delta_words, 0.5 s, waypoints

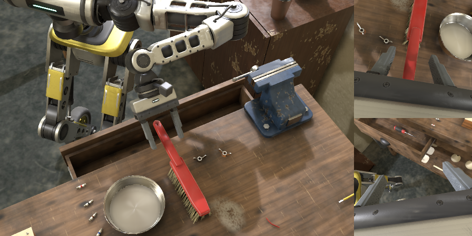R -511 748 723, 67 66 -34, -37 -10 -92, 110. L -15 900 537, 32 69 -65, -90 0 -45, 66. Camera 1862, 1 83 56, 100 -1 0

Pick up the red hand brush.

R right 0 L down 32 away 1 tipaway 0 close 42
